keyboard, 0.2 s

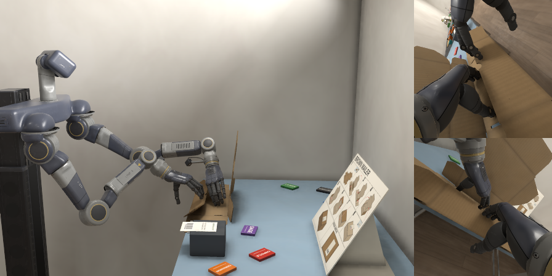R -74 597 1734, 29 96 -2, 95 -29 -9, 85, tips 15 -3 125, 21 96 126, 4 97 125, -13 98 122, -28 98 106. L 38 621 1789, 30 95 -5, 12 2 99, 91, tips 11 6 124, 17 -100 125, 4 -99 125, -12 -100 122, -28 -100 105. Base. Camera 1486, 0 20 98, 100 1 0

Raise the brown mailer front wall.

R> z3 index -1 1 0 L> x3 index 0 -1 -1
